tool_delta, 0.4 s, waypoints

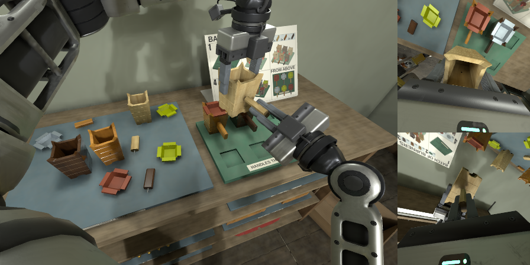R 132 247 322, -50 0 87, -67 63 -39, 13. L 93 226 391, -1 100 0, 87 1 50, 71. Base. Head 26 45. Camera 1339, 0 71 71, 100 0 0

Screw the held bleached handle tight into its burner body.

R500501501500500500521 L500500499500500500490
